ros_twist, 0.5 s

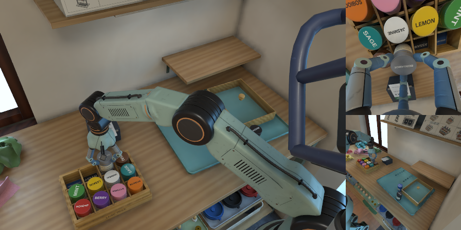R 617 226 121, 1 0 -100, 84 55 1, 46, tips 0 -31 146, 27 16 146, -27 16 146. Base. Camera 15 490 974, 50 -50 -71, -66 -75 5

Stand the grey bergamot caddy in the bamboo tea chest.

twist: {linear: {x: 0.001, y: 0.000, z: -0.085}, angular: {x: 0.00, y: 0.00, z: 0.00}}
gripper: {position: 0.031}
thumb: {thumb_x: 0.000, thumb_y: 0.000, thumb_z: 0.000}
index: {index_x: 0.000, index_y: 0.000, index_z: 0.000}
middle: {middle_x: 0.000, middle_y: 0.000, middle_z: 0.000}
cmd_vel: {linear: {x: 0.000, y: 0.000}, angular: {z: 0.000}}
